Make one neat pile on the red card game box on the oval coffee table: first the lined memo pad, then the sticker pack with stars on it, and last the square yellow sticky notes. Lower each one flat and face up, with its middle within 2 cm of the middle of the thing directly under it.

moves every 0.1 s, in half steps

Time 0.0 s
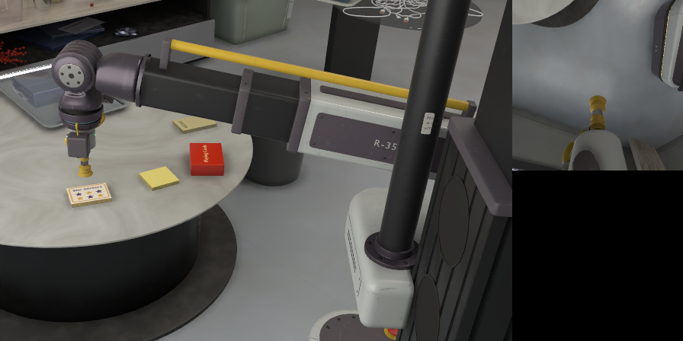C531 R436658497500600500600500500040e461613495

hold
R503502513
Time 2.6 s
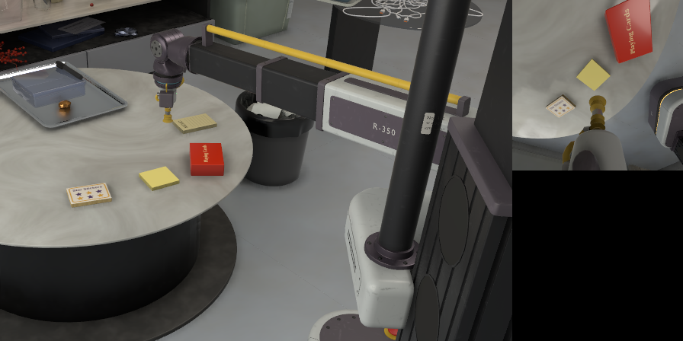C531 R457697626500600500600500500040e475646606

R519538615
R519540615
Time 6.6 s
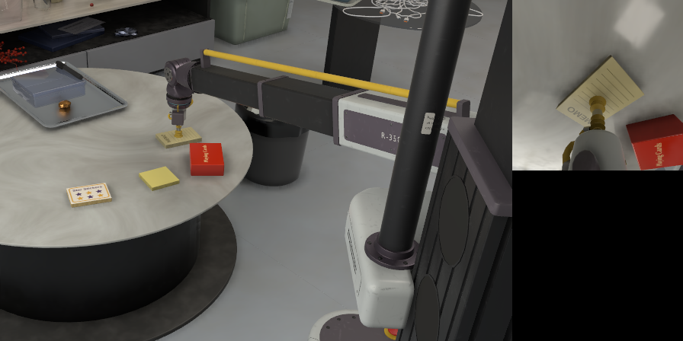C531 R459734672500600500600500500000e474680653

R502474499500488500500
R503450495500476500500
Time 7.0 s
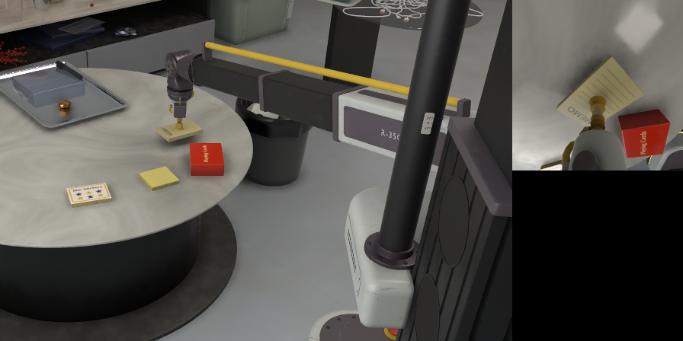C531 R460726671500600500599500515000e475673652

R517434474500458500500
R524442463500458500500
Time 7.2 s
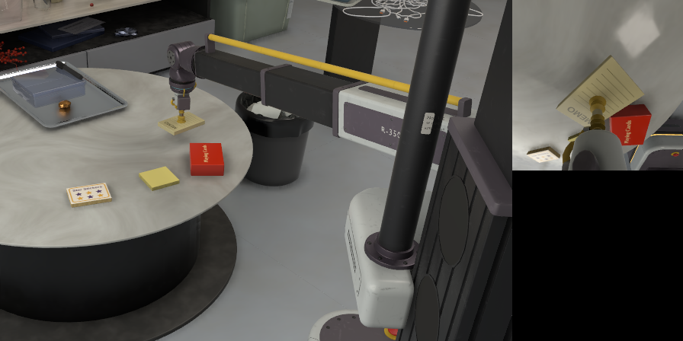C531 R462719669500600500596500529000e477667649

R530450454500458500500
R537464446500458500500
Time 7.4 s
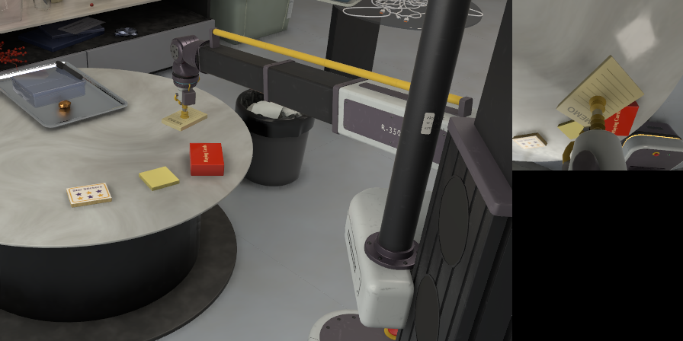C531 R464714664500600500590500543000e480662645

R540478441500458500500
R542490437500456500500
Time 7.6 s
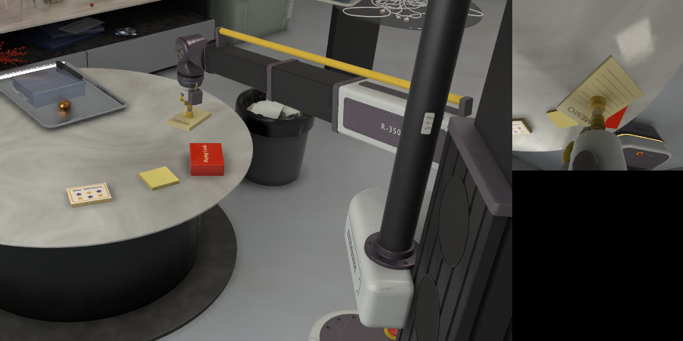C531 R468712658500600500583500555000e484660639

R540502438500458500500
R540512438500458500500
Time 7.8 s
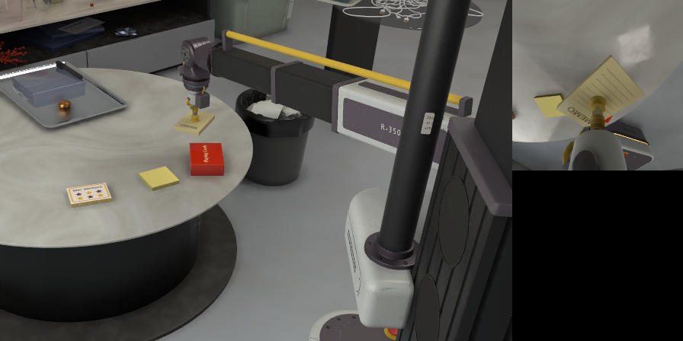C531 R472711652500600500574500567000e488659633

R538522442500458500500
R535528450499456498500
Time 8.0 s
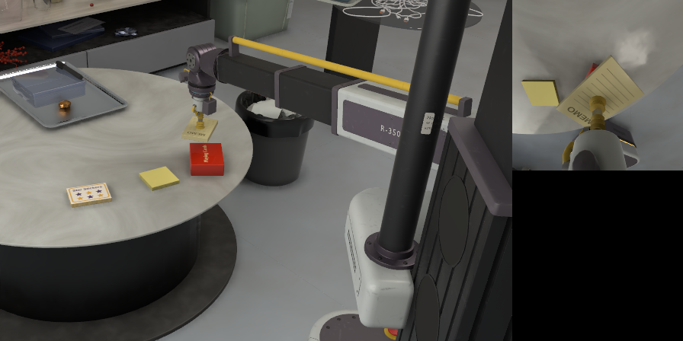C531 R476713646500600500564500577000e492661627

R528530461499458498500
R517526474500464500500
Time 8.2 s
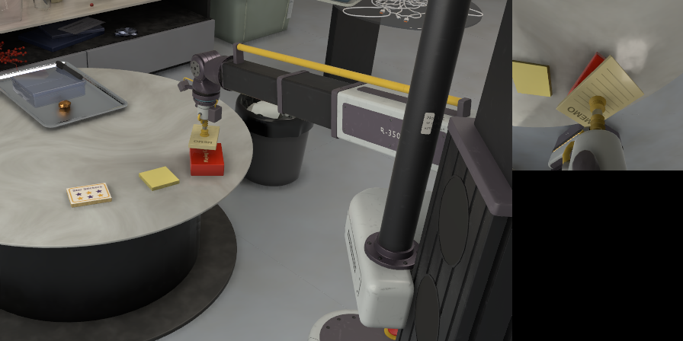C531 R479716642500600500551500586000e494663623

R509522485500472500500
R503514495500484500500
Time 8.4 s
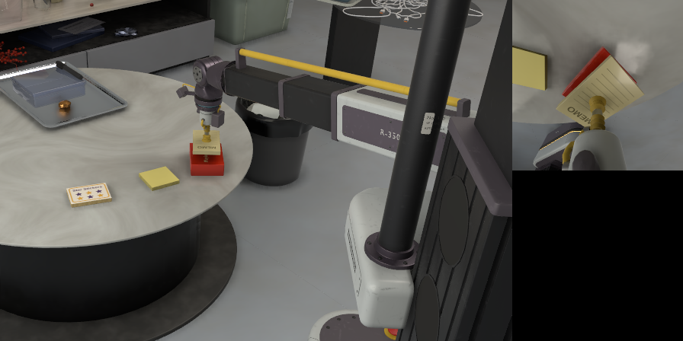C531 R480719640500600500542500591000e496665621

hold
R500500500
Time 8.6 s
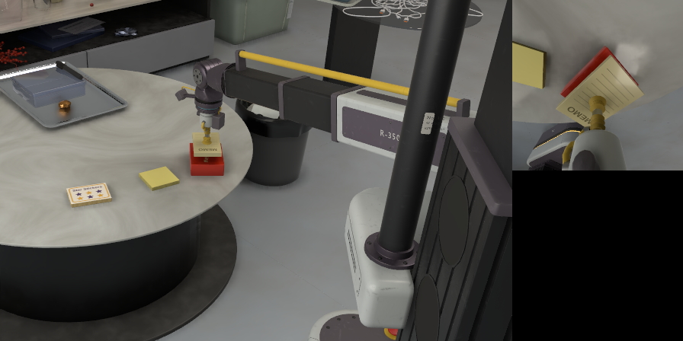C531 R480720640500600500540500592000e496666621

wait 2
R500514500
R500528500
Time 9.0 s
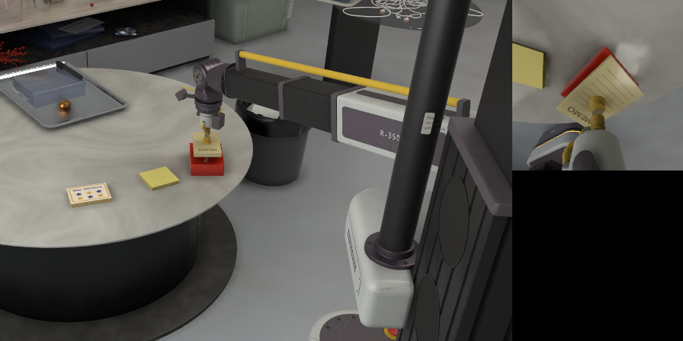C531 R480720640500600500540500592000e496667621

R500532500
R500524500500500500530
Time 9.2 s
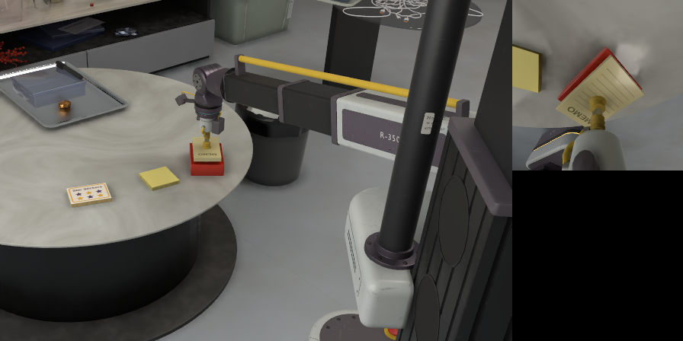C531 R480724640500600500540500592000e496670621

R500514500
hold
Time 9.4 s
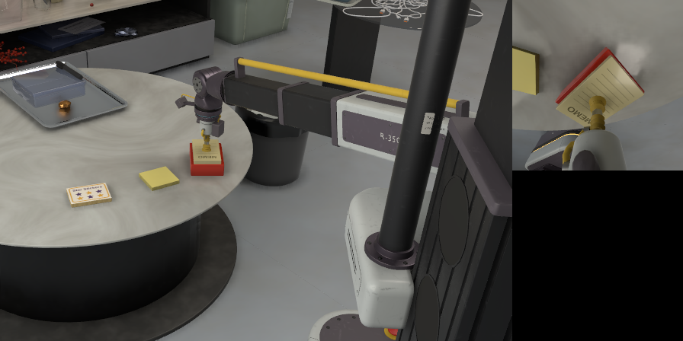C531 R480725640500600500540500592000e496671621

hold
hold
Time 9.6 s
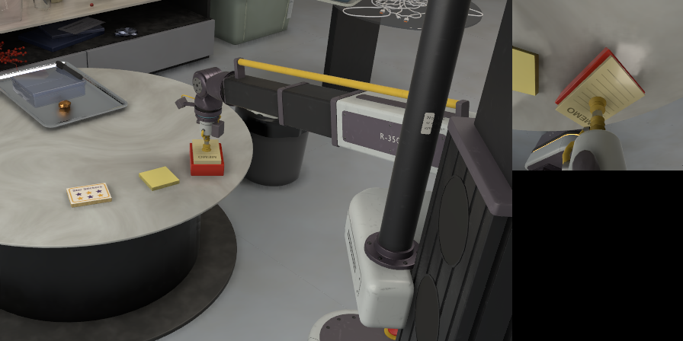C531 R480725640500600500540500592040e496671621

hold
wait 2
R491480495
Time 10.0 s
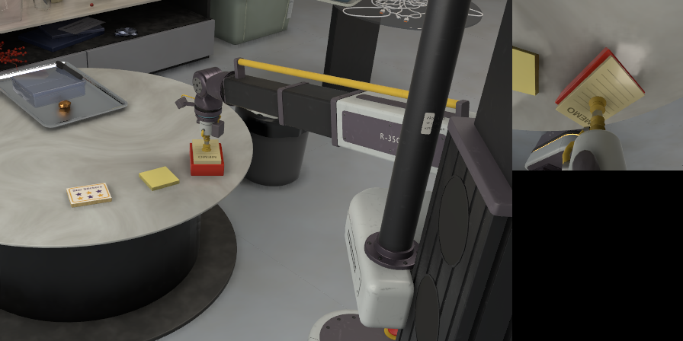C531 R480725640500600500540500592040e496671621

R479460486
R455450469
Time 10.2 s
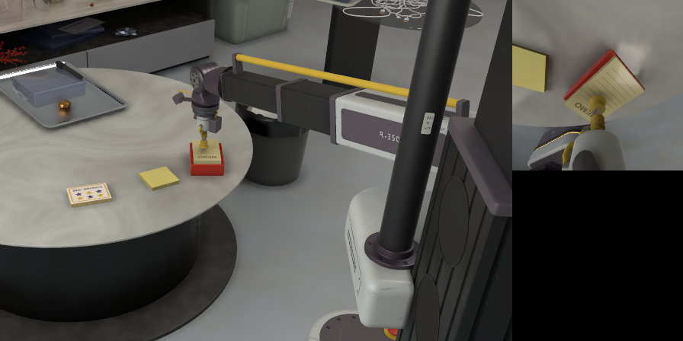C531 R478721638500600500540500592040e494668620

R433456453
R413468441
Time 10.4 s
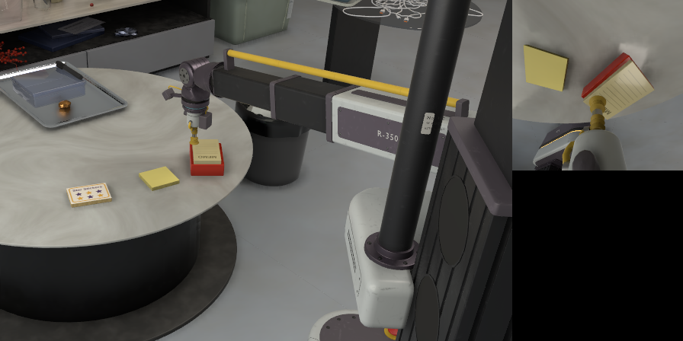C531 R470716633500600500540500592040e489664617

R403480434
R400490431
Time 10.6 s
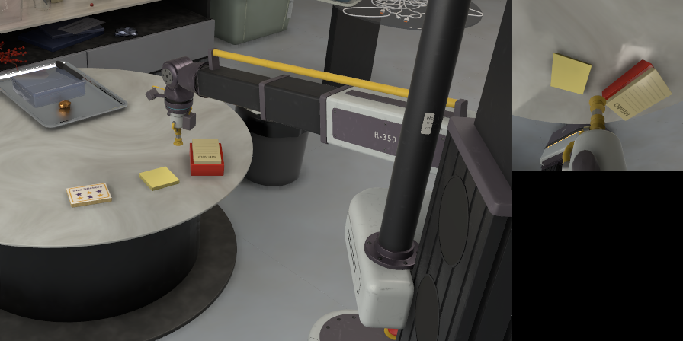C531 R460715627500600500540500592040e480662611

R401496432
R401504432
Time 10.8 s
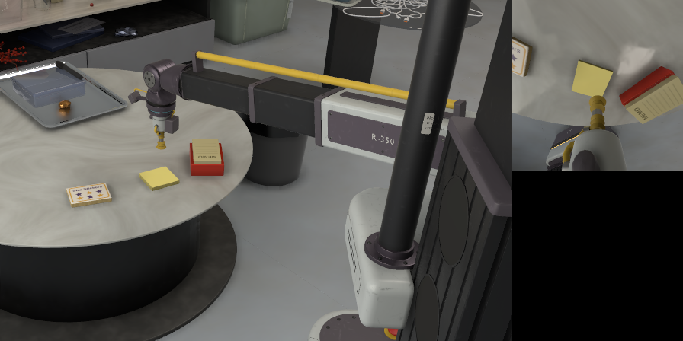C531 R451715620500600500540500592040e471662605

R401510432
R401514432
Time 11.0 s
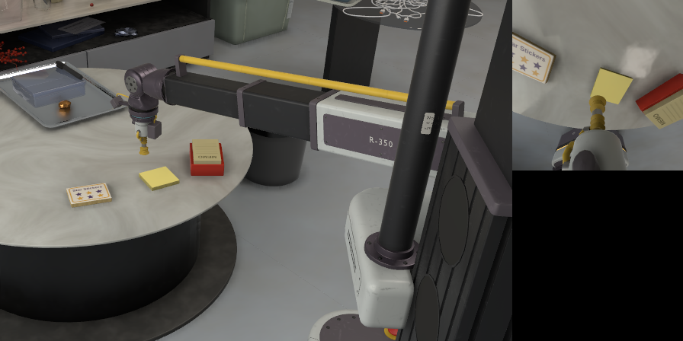C531 R441716613500600500540500592040e463663600

R401516432
R403522434
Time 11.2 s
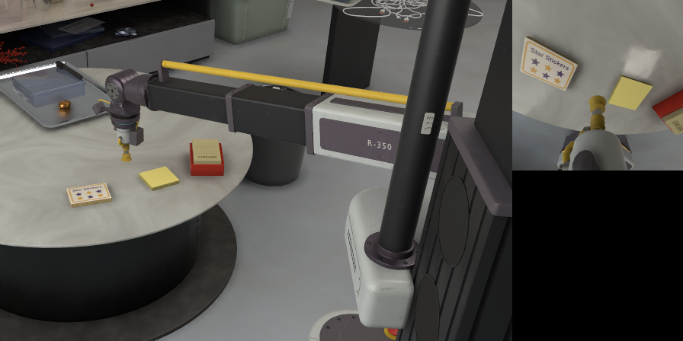C531 R431717607500600500540500592040e454664594

R404528435
R417532443
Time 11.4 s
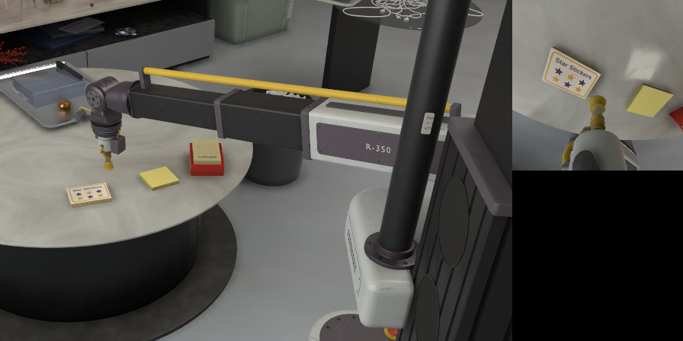C531 R422720600500600500540500592040e445667589

R432532452501500502460
R454532467
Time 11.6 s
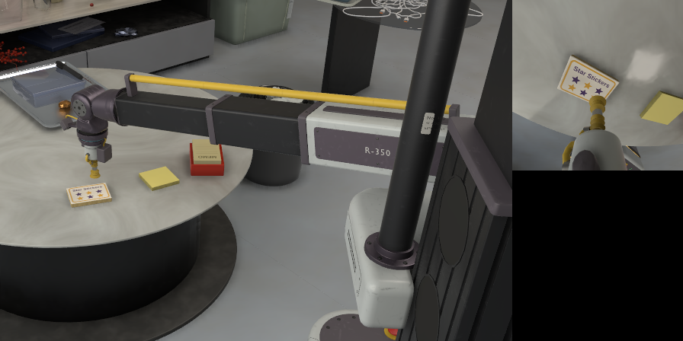C531 R416724596500600500540500592040e438670584

R471530479
R487518493
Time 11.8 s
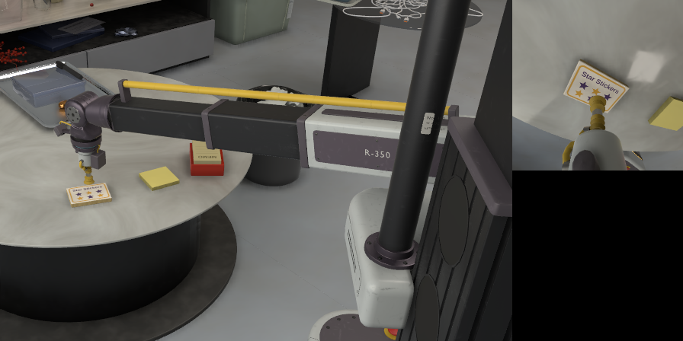C531 R413727594500600501540499592000e435672582

hold
R500500500
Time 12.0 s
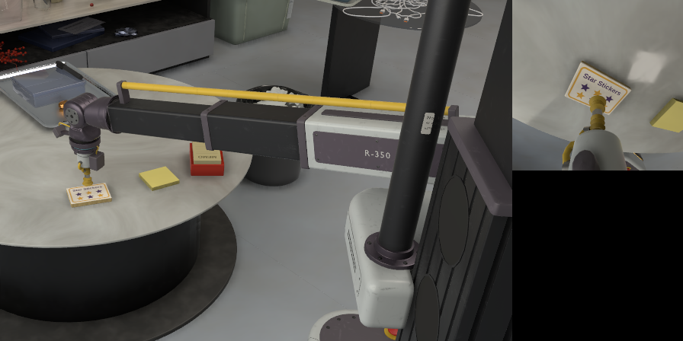C531 R413727594500600501540500592000e434673582

hold
hold
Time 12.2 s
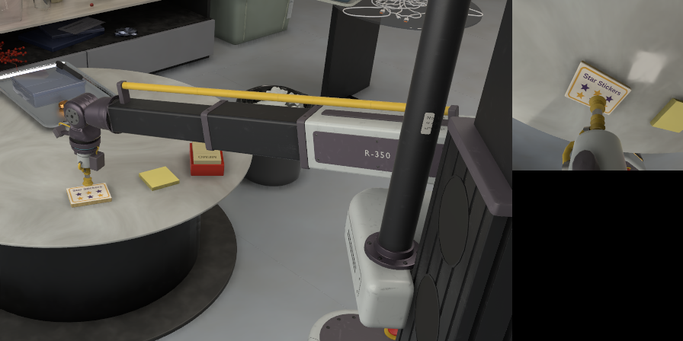C531 R413727594500600500540500592000e434673582

hold
hold
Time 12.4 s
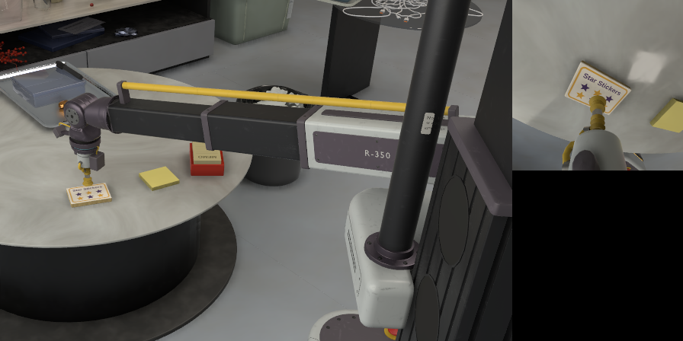C531 R413727594500600500540500592000e435673582

R503518500
R503536500
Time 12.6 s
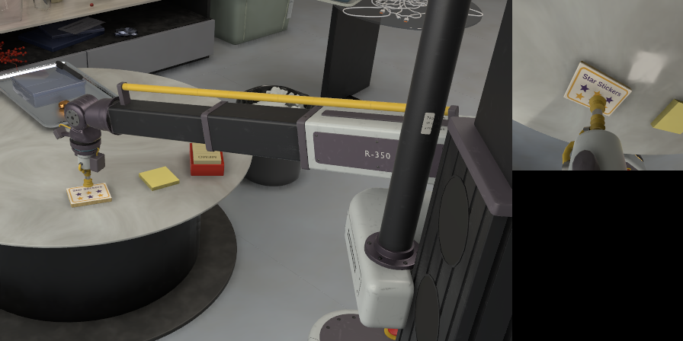C531 R413729594500600500540500592000e435674582

R503540500
R500530500
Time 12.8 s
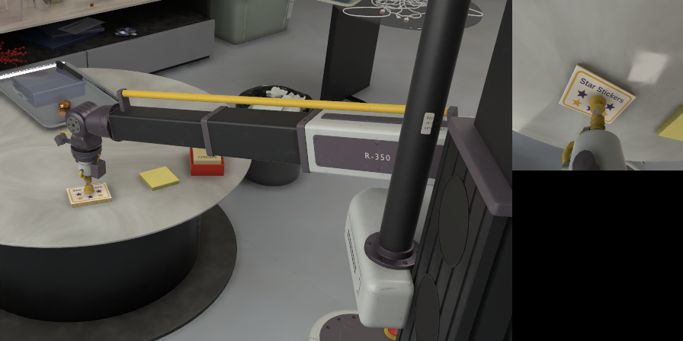C531 R414733594500600500540500592000e435678582

R500516500
hold
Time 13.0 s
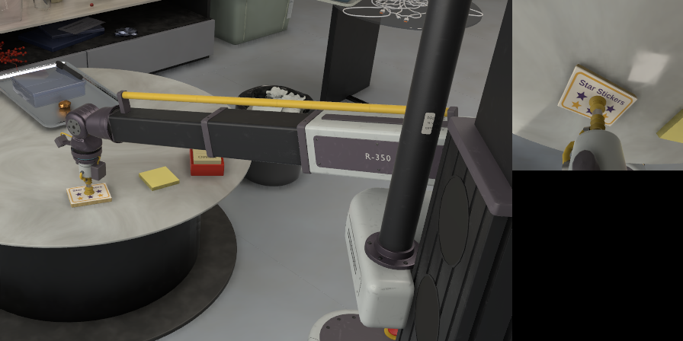C531 R414734594500600500540500592000e435679582

hold
R506486505499494498500
R517468512499488498500
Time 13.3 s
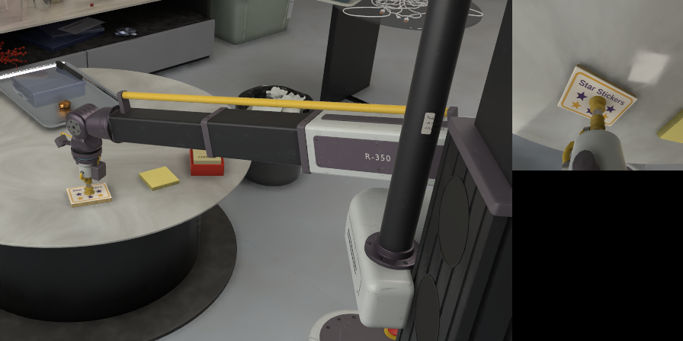C531 R414733594500600500539500592000e435679582

R537450524500476500500
R555448538500466500500
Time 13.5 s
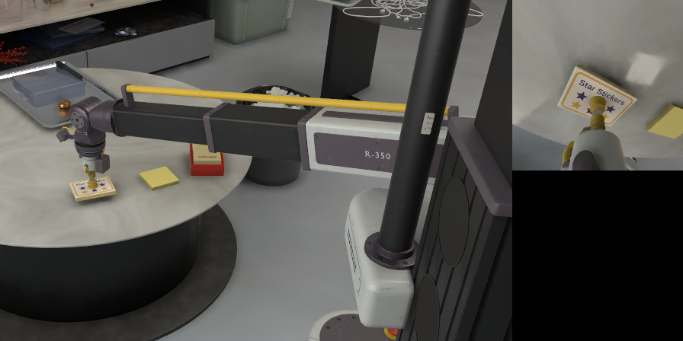C531 R417729596500600500533500594000e438675584

R571452549500458500500
R577458554500456500500
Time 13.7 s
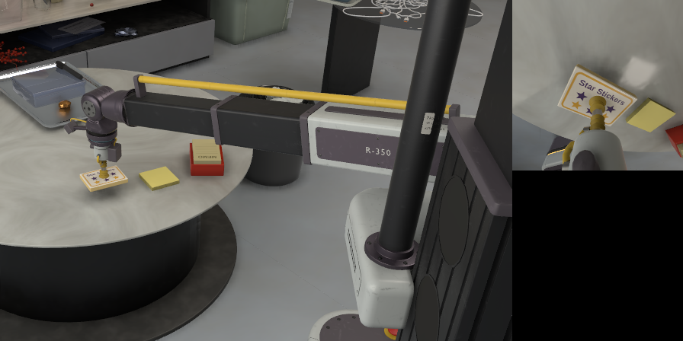C531 R423724601500600500519500598000e444670588

R583466557500458500500
R584470559500458500500
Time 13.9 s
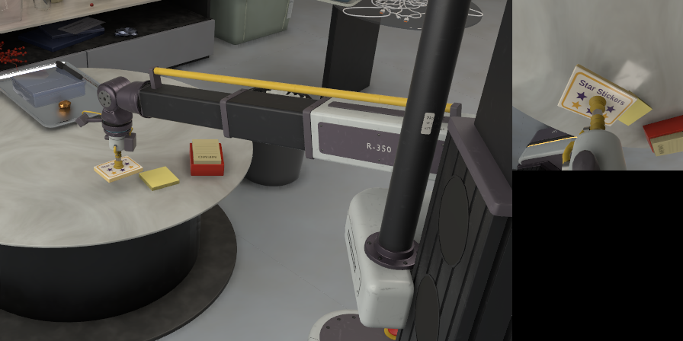C531 R432720607500600500504500600000e452667593

R586476558500458500500
R587480559500456500500
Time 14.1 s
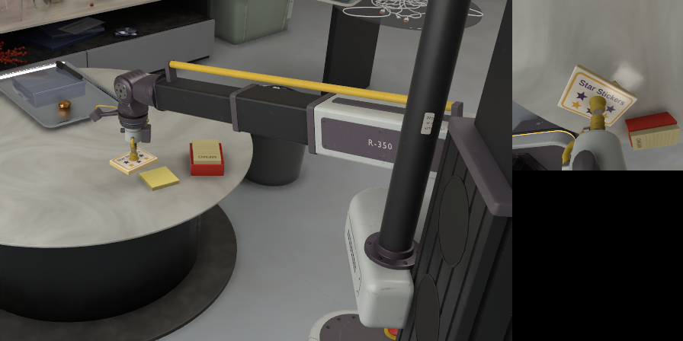C531 R440717612500600500490500599000e460665598

R587484559502458499500
R585486560502458499500
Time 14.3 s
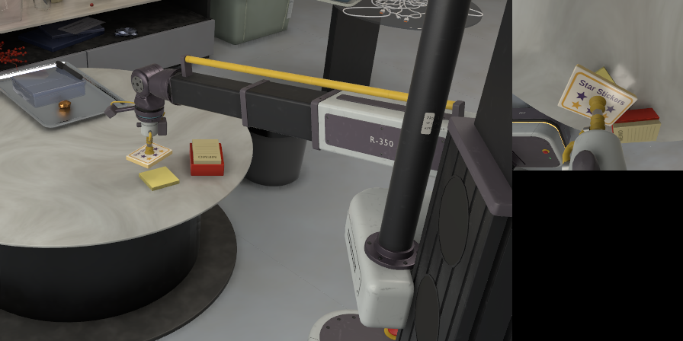C531 R449716618500600500475500597000e468663603

R585486560500458500500
R588490561500456500500
